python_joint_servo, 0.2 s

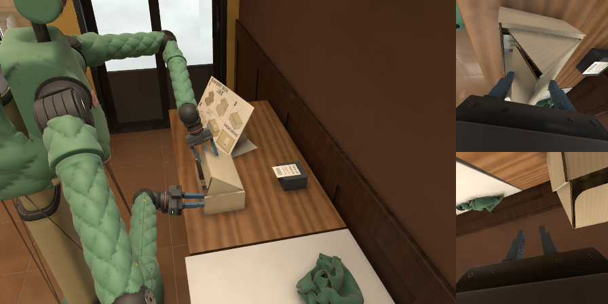R joints 12 64 -78 140 -59 -93 106, 445 -298 974, 96 -25 -13, 27 96 7, 30. L joints 79 34 -110 127 45 -53 4, 558 -51 970, 24 -42 -88, 93 -15 33, 72. Torso joints 845. Base. Camera 199 -1155 1895, 30 73 -61, 93 -37 1
right.servo_j([0.213, 1.121, -1.353, 2.443, -1.023, -1.615, 1.850])
right.gripper.move(0.030)
left.servo_j([1.387, 0.598, -1.921, 2.213, 0.785, -0.931, 0.071])
left.gripper.move(0.072)
torso.move(0.845)
base.move(0.000, 0.000, 0.000)

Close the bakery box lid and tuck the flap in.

right.servo_j([0.205, 1.153, -1.348, 2.450, -1.019, -1.606, 1.870])
left.servo_j([1.310, 0.610, -1.922, 2.237, 0.546, -0.973, 0.137])
left.gripper.move(0.071)
